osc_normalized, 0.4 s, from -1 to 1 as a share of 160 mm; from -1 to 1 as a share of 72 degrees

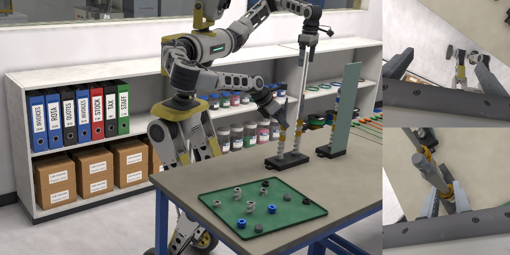R 461 -76 174, 44 50 -74, 75 -66 0, 25. L 378 317 333, 0 0 -100, 0 -100 0, 110. Base. Camera 1030 -1572 741, -51 78 -36, 83 56 4

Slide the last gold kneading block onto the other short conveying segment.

[0.000, 0.000, 0.000, 0.000, 0.000, 0.000, 0.35, 0.000, 0.000, 0.000, 0.000, 0.000, 0.000, -1.00, 0.000, 0.000, 0.000]
